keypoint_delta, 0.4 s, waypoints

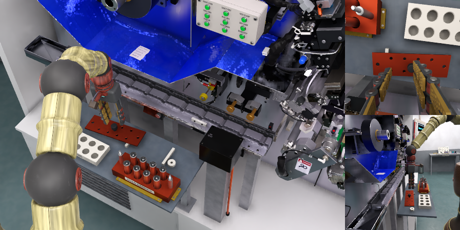R -238 1316 1059, 7 100 0, -93 6 35, 44. Base. Camera 1428, -2 78 63, 100 2 0

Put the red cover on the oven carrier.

R496536509493503516496496524 B500501500
